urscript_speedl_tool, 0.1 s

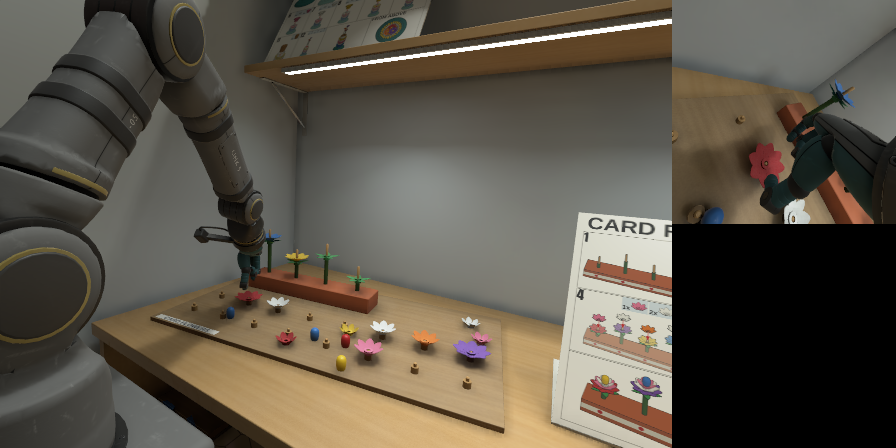R -177 261 724, 0 100 0, 3 0 100, 35, tips 13 7 93, 13 71 94, 5 36 63. Base. Camera 314, 1 16 99, 100 -5 0

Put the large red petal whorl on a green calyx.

speedl(in_tool([-0.001, 0.001, 0.074, 0.00, 0.00, 0.00]), a=5)
rq_move(144)
set_thumb([0.000, 0.000, 0.000])
set_index([0.000, 0.000, 0.000])
set_middle([0.000, 0.000, 0.000])
set_base([0.000, 0.000, 0.00])
